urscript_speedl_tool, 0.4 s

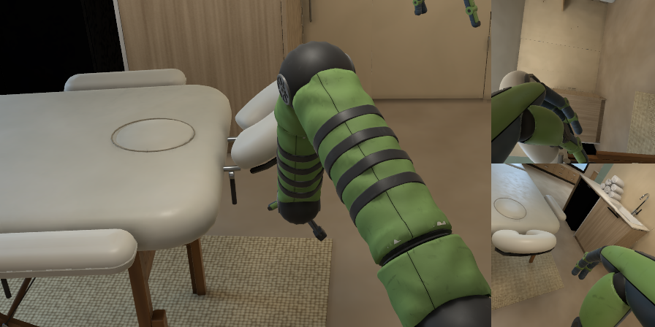R 373 461 1399, 0 100 0, -59 0 81, 118, tips 15 -28 141, 23 110 144, 6 110 144. L 10 822 1315, -49 62 61, -62 25 -75, 26, tips 15 -21 147, 23 -62 144, 6 -62 143. Camera 1483, -4 48 87, 100 8 0

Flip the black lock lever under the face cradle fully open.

speedl(in_tool([-0.001, 0.000, 0.000, 0.00, 0.00, 0.00]), a=5) # right
rq_move(0) # right
set_thumb([0.000, 0.000, 0.000]) # right
set_index([0.000, 0.000, 0.000]) # right
set_middle([0.000, 0.000, 0.000]) # right
speedl(in_tool([0.016, -0.039, 0.105, -0.23, -0.63, 0.25]), a=5) # left
rq_move(200) # left
set_thumb([0.000, 0.000, 0.000]) # left
set_index([0.000, 0.000, 0.000]) # left
set_middle([0.000, 0.000, 0.000]) # left
